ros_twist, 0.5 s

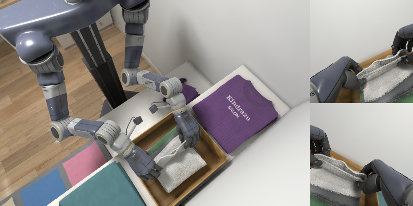R 647 -95 511, 43 26 -86, 89 4 45, 8, tips 15 35 124, 21 59 125, 4 58 125, -13 56 122, -28 57 109. L 643 51 511, 44 -26 -86, -89 -2 -45, 6, tips 16 -37 125, 21 -58 126, 4 -57 125, -13 -55 122, -28 -57 109. Base. Camera 677 -123 1286, -30 22 -93, 59 80 0

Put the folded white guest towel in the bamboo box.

right_twist: {linear: {x: -0.006, y: 0.000, z: 0.004}, angular: {x: 0.00, y: 0.00, z: 0.00}}
right_gripper: {position: 0.027}
right_thumb: {thumb_x: 0.000, thumb_y: -0.018, thumb_z: 0.000}
right_index: {index_x: 0.000, index_y: 0.017, index_z: 0.001}
right_middle: {middle_x: 0.000, middle_y: 0.017, middle_z: 0.001}
right_ring: {ring_x: 0.000, ring_y: 0.020, ring_z: 0.000}
right_little: {little_x: -0.001, little_y: 0.022, little_z: 0.000}
left_twist: {linear: {x: -0.006, y: -0.001, z: 0.002}, angular: {x: 0.00, y: 0.00, z: 0.00}}
left_gripper: {position: 0.024}
left_thumb: {thumb_x: -0.001, thumb_y: 0.019, thumb_z: -0.001}
left_index: {index_x: 0.000, index_y: -0.015, index_z: -0.002}
left_middle: {middle_x: 0.000, middle_y: -0.019, middle_z: 0.000}
left_ring: {ring_x: 0.001, ring_y: -0.021, ring_z: -0.001}
left_little: {little_x: 0.000, little_y: -0.023, little_z: 0.000}
cmd_vel: {linear: {x: 0.000, y: 0.000}, angular: {z: 0.000}}
